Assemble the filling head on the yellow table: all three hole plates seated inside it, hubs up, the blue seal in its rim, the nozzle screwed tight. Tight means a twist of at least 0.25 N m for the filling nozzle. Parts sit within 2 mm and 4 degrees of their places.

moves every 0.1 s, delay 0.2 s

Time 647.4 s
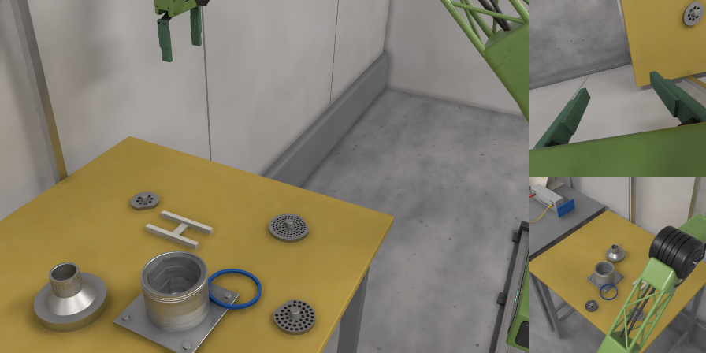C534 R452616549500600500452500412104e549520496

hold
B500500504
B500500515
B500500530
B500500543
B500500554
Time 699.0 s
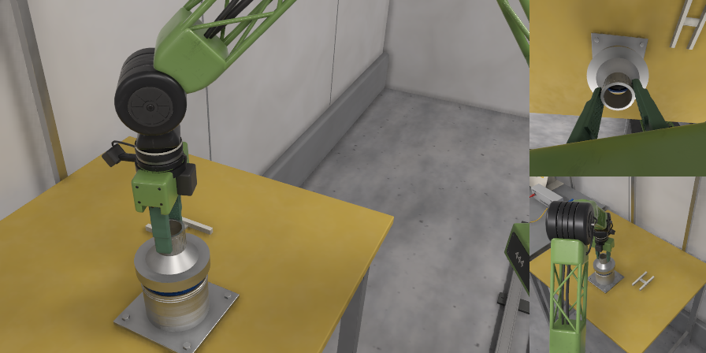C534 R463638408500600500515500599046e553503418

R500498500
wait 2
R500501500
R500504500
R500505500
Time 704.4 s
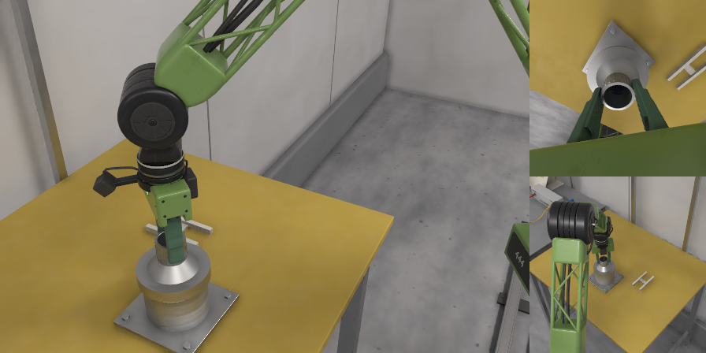C534 R462643407500600500461500592046e550504418

hold
R500501500500500500514
R500501500500500500509
hold
hold
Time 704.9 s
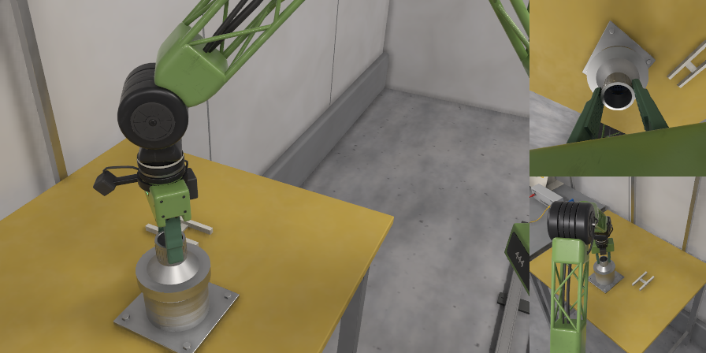C534 R462643407500600500463500593047e550505418

R500500500500495500500
R500500500500484500500
R500500500500474500500
R500500500500467500500
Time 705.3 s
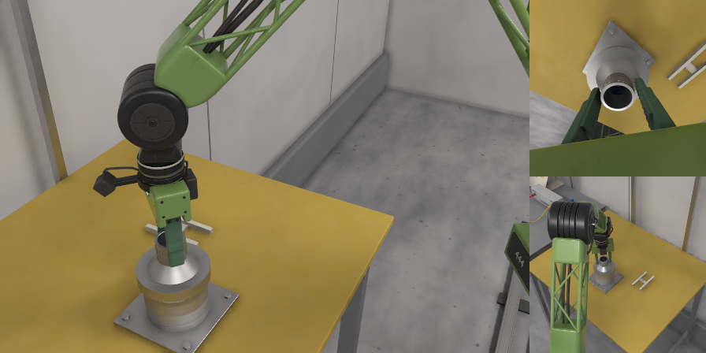C534 R462643407500600500460500592055e550505418

R500500500500463500500
R500500500500461500500
R500500500500461500500
R500500500500461500500
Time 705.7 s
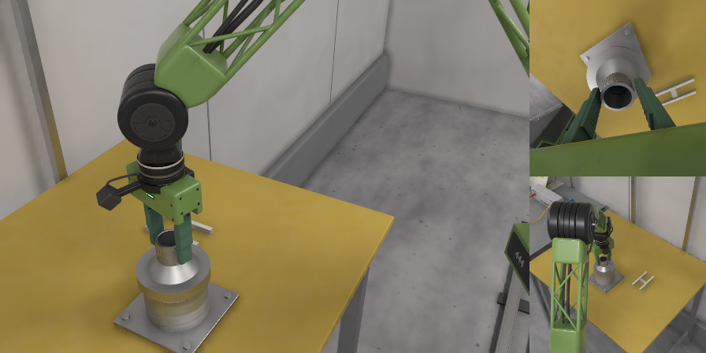C534 R462643407500600500422500563055e550505418

R500500500500461500500
R500500500500461500500
R500500500500461500500
R500500500500461499500
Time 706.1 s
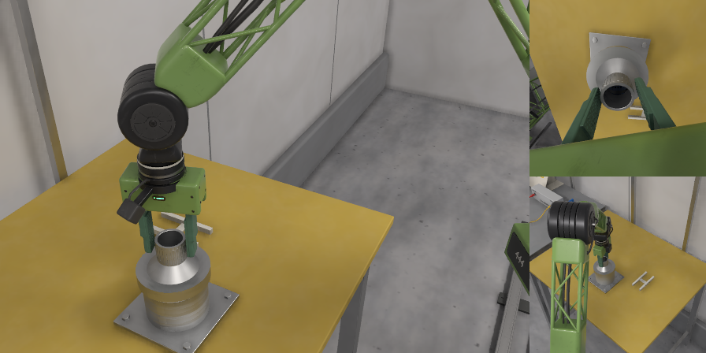C534 R462643407500600500400500507055e550505418

R500500500500461499500
R500500500500461500500
R501499500500461500500
R500500500500461500500
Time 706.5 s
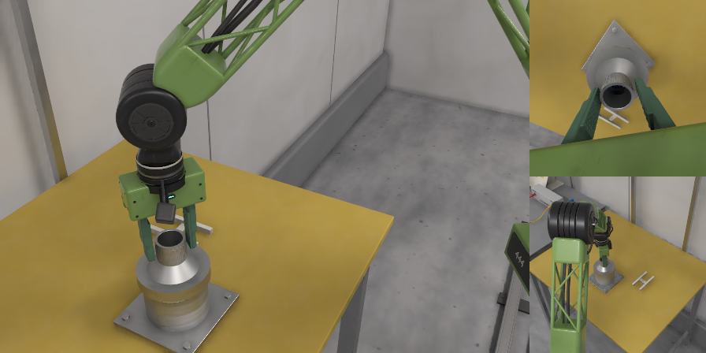C534 R462643407500600500414500449055e550505418

R500500500499462500500
R500500501499462500500
R500500501500461500500
R500500500500461500500
